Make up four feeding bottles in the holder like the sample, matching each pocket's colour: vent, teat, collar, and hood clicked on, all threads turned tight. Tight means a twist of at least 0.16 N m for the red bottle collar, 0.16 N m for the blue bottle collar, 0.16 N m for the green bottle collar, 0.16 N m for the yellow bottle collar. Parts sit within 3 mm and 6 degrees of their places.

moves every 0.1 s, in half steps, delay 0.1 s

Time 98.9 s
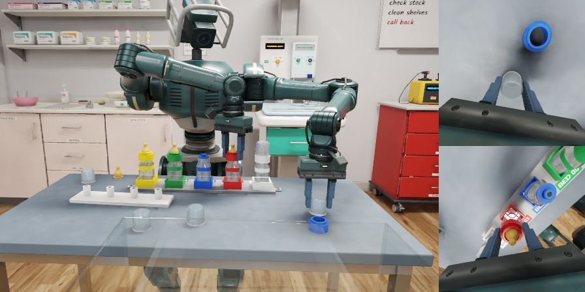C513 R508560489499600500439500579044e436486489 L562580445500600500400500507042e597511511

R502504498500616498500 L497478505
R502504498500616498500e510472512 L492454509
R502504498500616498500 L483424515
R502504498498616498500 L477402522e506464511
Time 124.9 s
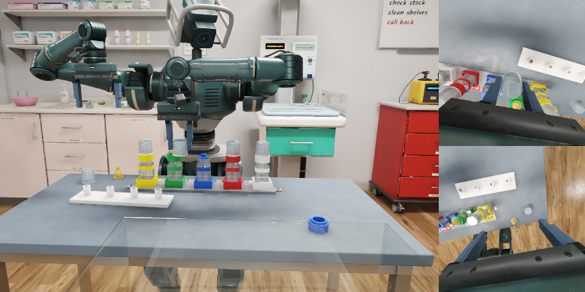C513 R406522496500600500400500506110e348491537 L468543475500600500400500507042e543491480

L465448601e464454509
L476504571
L489558533
L496562507
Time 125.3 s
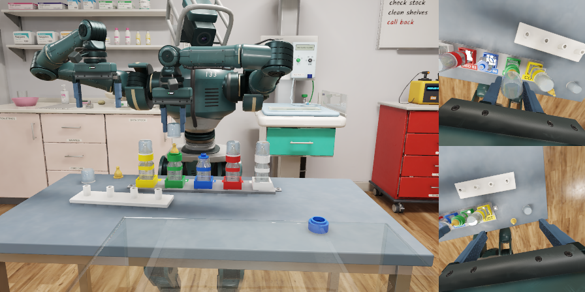C513 R406522496500600500400500506110e348490537 L463543490501600500400501507042e537488480

L498542502
L500520502
hold
hold
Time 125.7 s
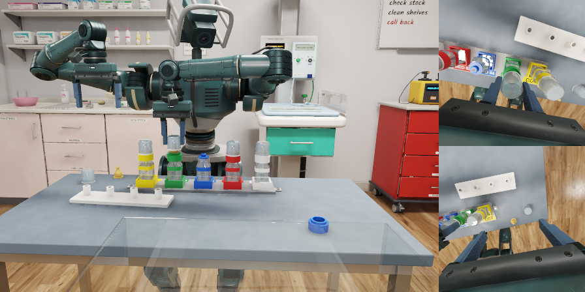C513 R406522496500600500400500506110e348490537 L463549490500600500400500507042e537491480

hold
L500502498500500500490
L501506496
L501510496
L500512500
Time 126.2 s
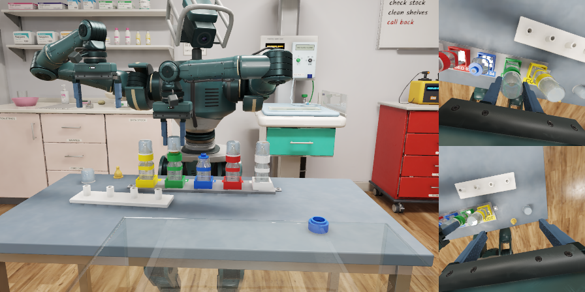C513 R406522496500600500400500506110e348490537 L463550490500600500400500507041e537492479

L500510500
L500506500
L500504500
L500504500
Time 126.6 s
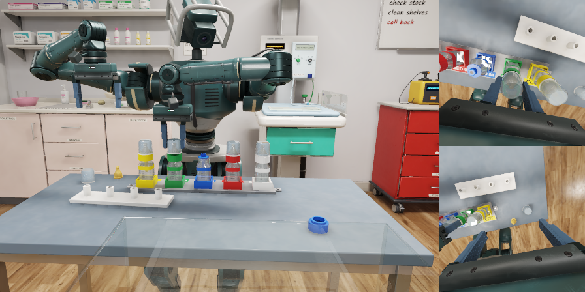C513 R406522496500600500400500506110e348490537 L463552490500600500400500507041e537493479

hold
hold
hold
L500508500
L500518500
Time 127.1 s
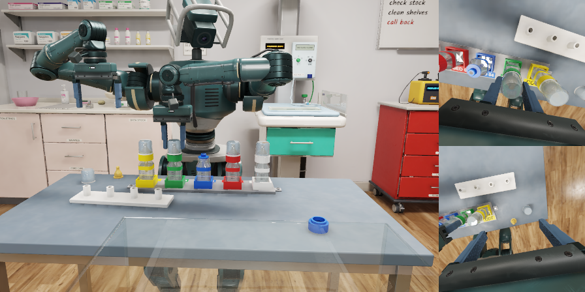C513 R406522496500600500400500506110e348490537 L463552490500600500400500507041e537493479

L500522500
L500528500
L500528500
L500526500
L500516500
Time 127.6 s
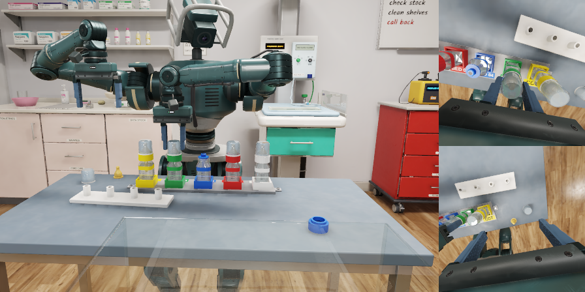C513 R406522496500600500400500506110e348490537 L463553490500600500400500507041e537493479

L500502498
L500488500
L500478500
L500480500
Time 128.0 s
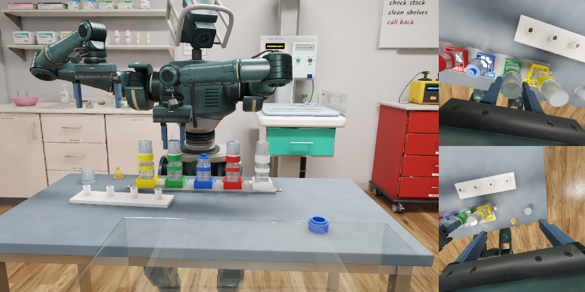C513 R406522496500600500400500506110e348491537 L463551490500600500400500507041e537492479

hold
hold
hold
L500510500
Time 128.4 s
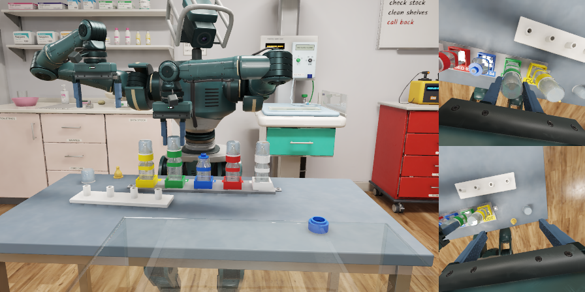C513 R406522496500600500400500506110e348490537 L463549490500600500400500507041e537492479

L500518500
L500518500
L500512500500500500514
hold
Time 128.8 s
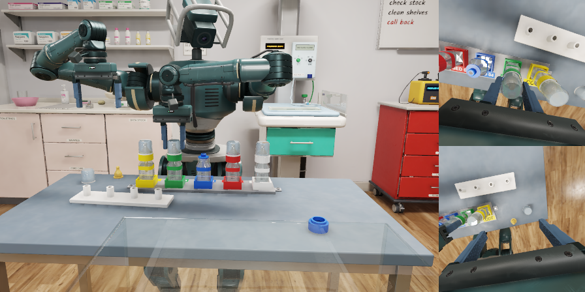C513 R406522496500600500400500506110e348490537 L463552490500600500400500507048e537493479

hold
hold
L500496500
L500468500
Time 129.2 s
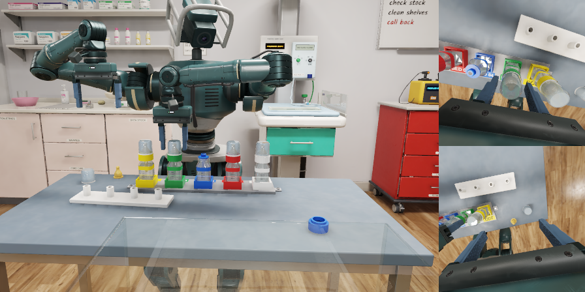C513 R406522496500600500400500506110e348490537 L463552490500600500400500507055e537493479

L505438495500496500500
L528426473498476500503
L555432448498454500500e558460518
L578456426500444500500
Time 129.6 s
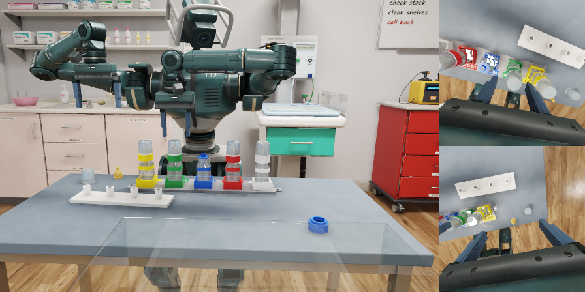C513 R406522496500600500400500506110e348491537 L469538484500600500401500489058e544486482

L590482416500444500500
L596494411500444500500
L596494409500444500500
L596494411500444498500
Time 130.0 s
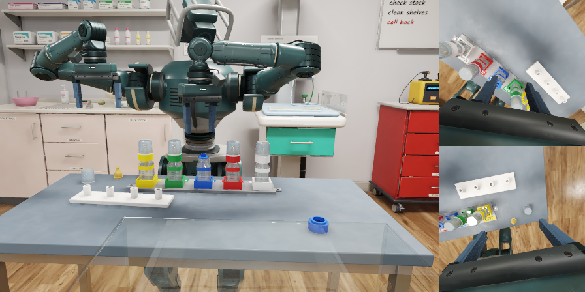C513 R406522496500600500400500506110e348491537 L489535465499600500414499449058e562487486

L596494409500444498500
L596496409498444500500e541500520
L590498416498446500500
L568506436498456498500
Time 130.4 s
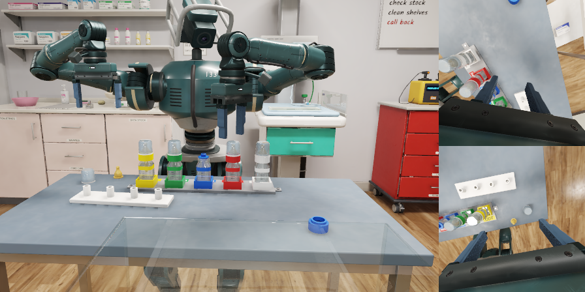C513 R406522496500600500400500506110e348491537 L510534446499600500443500418058e571488490

L543516460500468498500
L518514481500484500500
hold
hold
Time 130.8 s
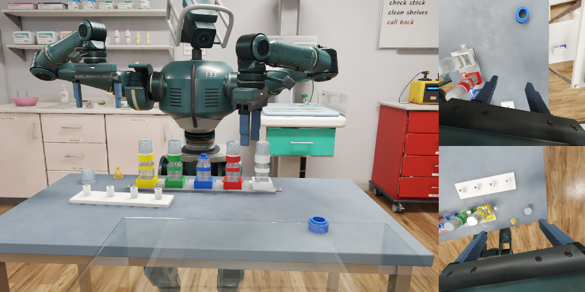C513 R406522496500600500400500506110e348491537 L516536441499600500456500410058e572490491

hold
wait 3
L498500500
hold
hold
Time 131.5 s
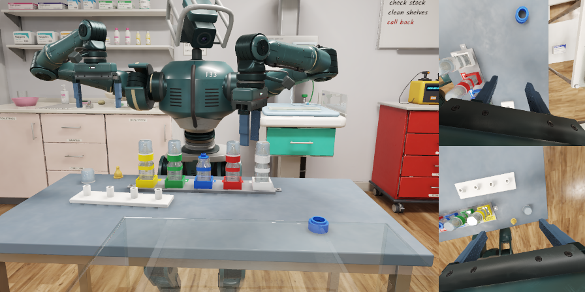C513 R406522496500600500400500506110e348491537 L516536441500600500455500410058e572489490

hold
B499502500
B497507500
B494515500
B492522501
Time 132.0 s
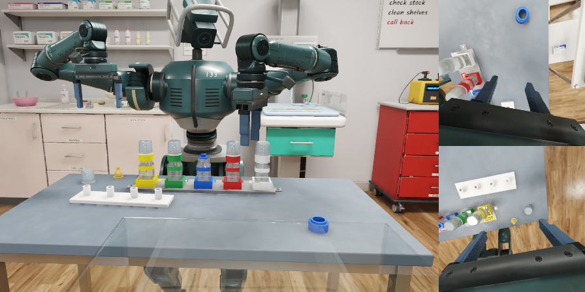C513 R408522497500600500400500506110e351491538 L518536441500600500455500410058e575489492

B490527501
B489531501
B489532501
B490530501
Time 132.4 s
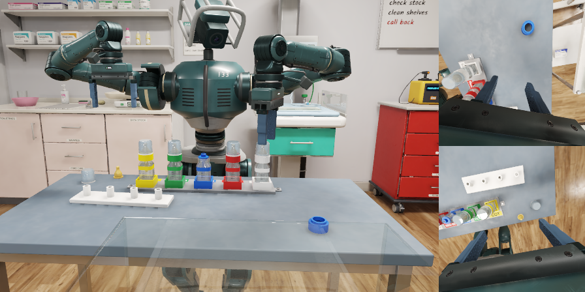C513 R421522500500600500400500506110e364491541 L531536445500600500456500410058e588489496

B490527500
B492523500
B494516501
L498500500 B497508501
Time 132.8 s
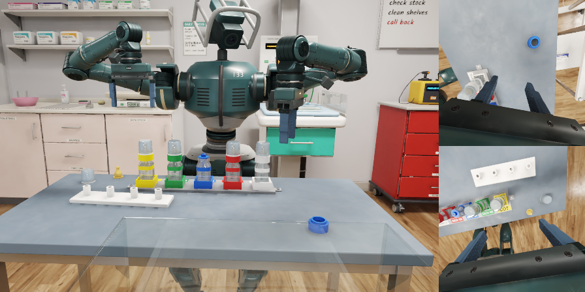C513 R433522504500600500400500506110e374490544 L543536449499600500456500410058e599489499

hold
hold
hold
hold
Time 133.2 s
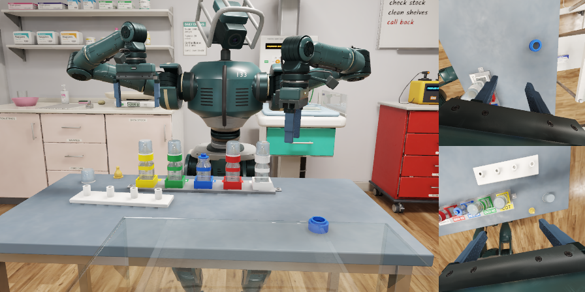C513 R433522504500600500400500505110e375491544 L543536449500600500456500410058e599489499

hold
hold
R486526507500500500460 L504516489
R470554516500500500460 L511536474
R454584525500500500460 L520562451
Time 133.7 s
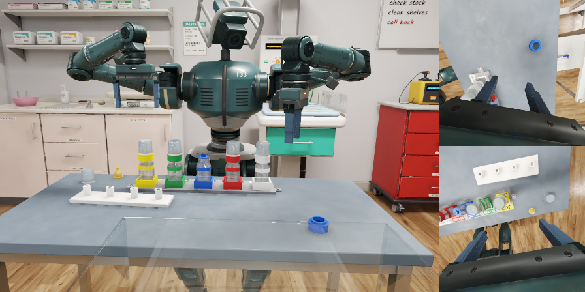C513 R432526505500600500400500505106e373494548 L544538448500600500456500410058e599491498

R443602531500500500460 L530584435
R438612534500500500460 L534598425
R440610533500500502460 L534598425
R442610533500500502465 L530592435
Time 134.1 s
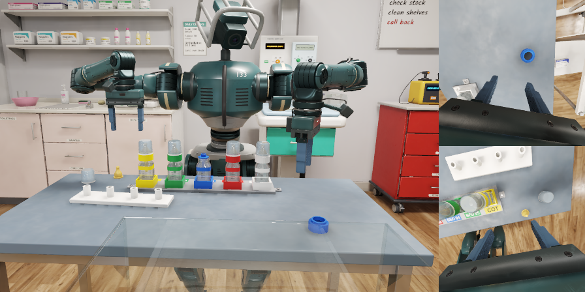C513 R419549512500600500400500505070e368508568 L551557433500600501456500410058e593502494

R447602530 L523580447
R463578521e507518555 L515558466
R480552510e505514527 L508536481
R491524504 L504516491
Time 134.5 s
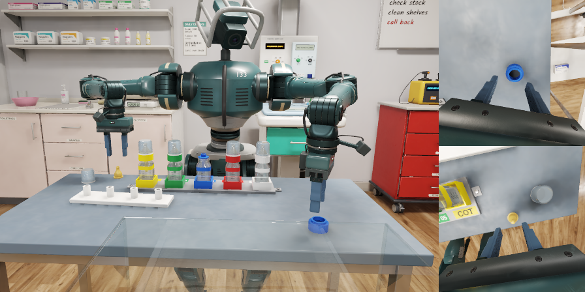C513 R410568517500600500400500505039e369512580 L555572424500600501456500410058e587509491

R498506502
L500500500
hold
hold
hold
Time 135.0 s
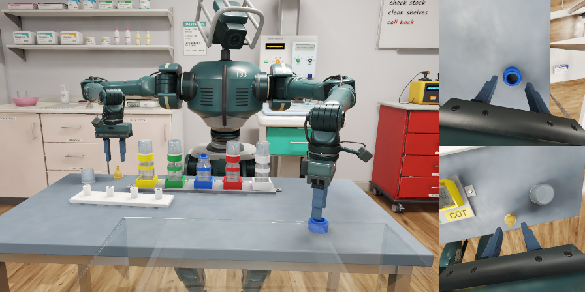C513 R409570517500600500400500505039e369513581 L555573423500600500456500410058e587509491

hold
L500500498
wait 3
R504522499 L502516500
R507544497 L502532500
